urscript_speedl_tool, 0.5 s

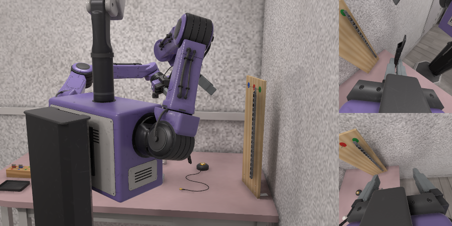R 147 196 1311, 76 66 0, -1 0 -100, 94. L 22 276 1555, 53 49 -69, -84 24 -48, 9. Base. Camera 698, 0 22 98, 100 0 0

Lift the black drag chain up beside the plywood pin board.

speedl(in_tool([0.000, 0.000, 0.001, 0.00, 0.00, 0.00]), a=5) # right
rq_move(0) # right
speedl(in_tool([0.000, 0.000, 0.000, 0.00, 0.00, 0.00]), a=5) # left
rq_move(255) # left
set_base([0.196, 0.013, 0.267])
